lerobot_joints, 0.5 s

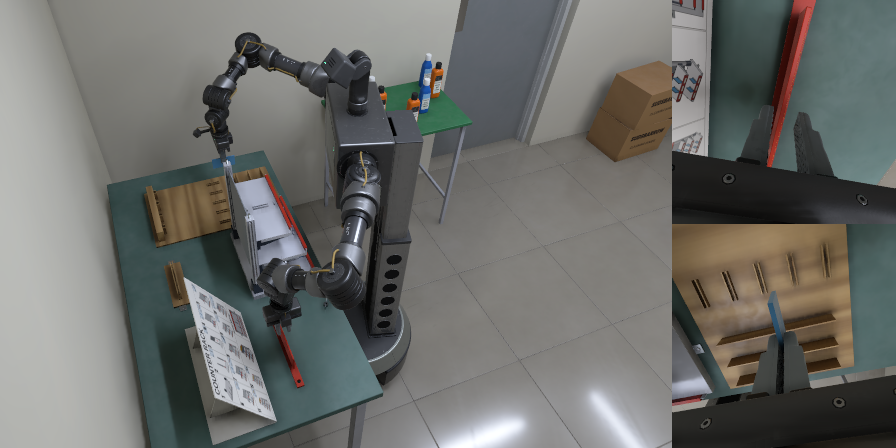R joints 105 34 -119 102 -67 7 -38, 529 -270 1047, 1 1 -100, 25 -97 0, 3. L joints 96 78 -124 120 -65 -13 -125, 332 486 951, 0 0 -100, -96 -27 0, 22. Torso joints 861. Base. Camera 320 1462 2428, -10 -69 -72, -99 12 3
{"right_j1.pos": 104.8, "right_j2.pos": 33.7, "right_j3.pos": -118.9, "right_j4.pos": 102.0, "right_j5.pos": -66.9, "right_j6.pos": 7.4, "right_j7.pos": -37.9, "right_grip.pos": 3, "left_j1.pos": 95.6, "left_j2.pos": 77.8, "left_j3.pos": -123.8, "left_j4.pos": 120.2, "left_j5.pos": -64.6, "left_j6.pos": -12.6, "left_j7.pos": -125.3, "left_grip.pos": 20, "t1.pos": 861.3, "forward.pos": 0.0, "left.pos": 0.0, "turn_left.pos": 0.0}

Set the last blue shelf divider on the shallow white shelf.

{"right_j1.pos": 113.6, "right_j2.pos": 27.3, "right_j3.pos": -111.9, "right_j4.pos": 116.8, "right_j5.pos": -70.5, "right_j6.pos": 13.3, "right_j7.pos": -16.2, "right_grip.pos": 0, "left_j1.pos": 95.6, "left_j2.pos": 77.9, "left_j3.pos": -123.8, "left_j4.pos": 120.1, "left_j5.pos": -64.5, "left_j6.pos": -12.6, "left_j7.pos": -125.4, "left_grip.pos": 20, "t1.pos": 861.8, "forward.pos": -0.1, "left.pos": 0.0, "turn_left.pos": 0.0}
